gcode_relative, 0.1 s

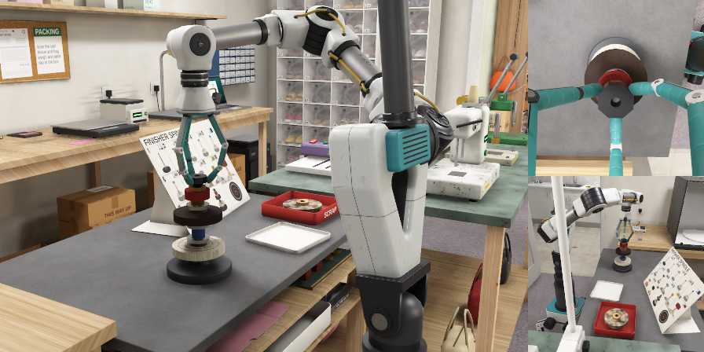R 465 50 223, 0 0 -100, -93 37 0, 36, tips 0 -25 198, 21 12 198, -21 12 198. Base. Camera -404 931 519, 60 -77 -23, -79 -61 0

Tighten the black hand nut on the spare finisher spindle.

G91 G1 X0.0 Y0.0 Z0.0 A-0.2 B-0.1 C-11.0 S20.9
